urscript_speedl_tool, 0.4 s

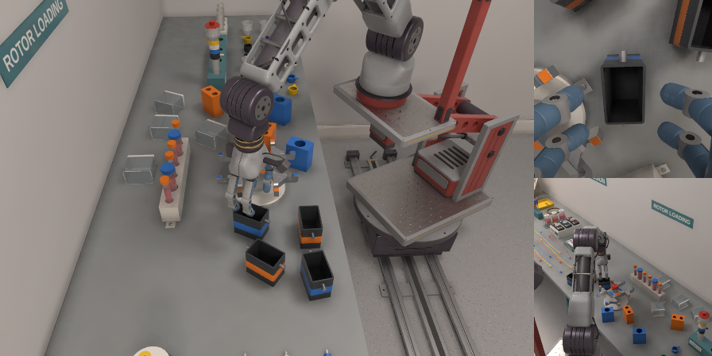R -35 665 659, 1 100 1, -44 1 -90, 62, tips 19 -39 146, 18 39 147, -18 38 146, -18 -39 146. Base. Camera 785, 0 68 73, 100 0 0

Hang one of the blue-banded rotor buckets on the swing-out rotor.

speedl(in_tool([-0.003, 0.000, 0.029, -0.01, -0.01, -0.01]), a=5)
rq_move(132)
set_thumb([0.000, 0.003, 0.000])
set_index([0.000, 0.000, 0.000])
set_middle([0.000, 0.000, 0.000])
set_ring([0.000, 0.000, 0.000])
set_base([0.000, 0.000, 0.000])
